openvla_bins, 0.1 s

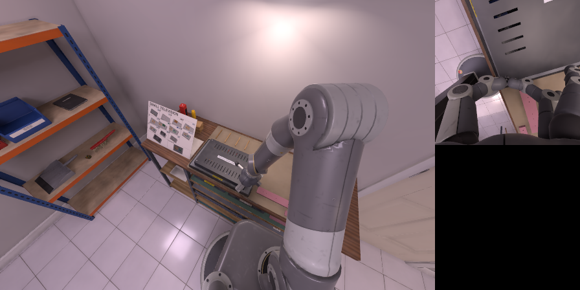R 159 229 847, -5 54 84, 76 -53 38, 1, tips 0 -14 158, 30 116 164, 0 10 160, -30 114 164. Base. Head 28 52. Camera 1743, 0 -62 -79

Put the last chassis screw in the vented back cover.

128 128 128 128 128 128 11 128 127 128 128 128 128 128 128 128 128 128 128 128 128 128 128 128
